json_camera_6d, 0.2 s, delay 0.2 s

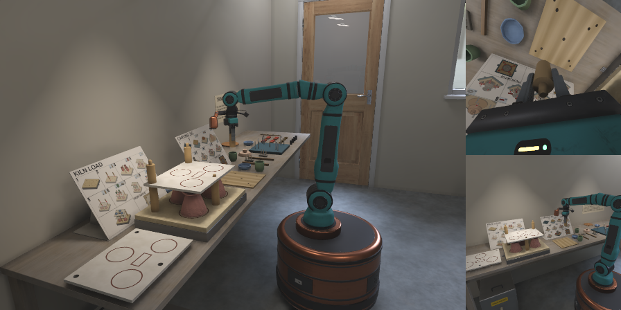R -3 -98 1890, 3 96 28, 23 26 -94, 33. Base. Camera 648, -3 -96 -27
{"arm": {"position": [-0.003, -0.098, 1.890], "rotation": [0.972, -0.092, 0.215, 0.232, 0.262, -0.937], "gripper": 0.033}, "base": [0.000, 0.000, 0.000]}

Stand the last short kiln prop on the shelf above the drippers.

{"arm": {"position": [-0.021, -0.086, 1.773], "rotation": [0.970, -0.095, 0.223, 0.240, 0.260, -0.935], "gripper": 0.000}, "base": [0.000, 0.000, 0.000]}
